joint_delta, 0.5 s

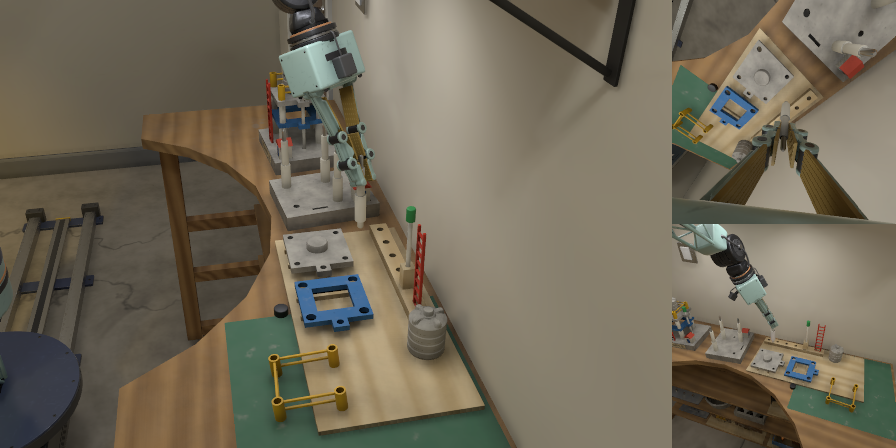R joints 16 37 91 -27 33 56, 913 -347 182, 27 -34 -90, 80 61 1, 13. Torso joints 24. Camera 661 -1455 772, 16 84 -53, 98 -19 -1

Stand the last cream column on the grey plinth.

R406456608405552816487
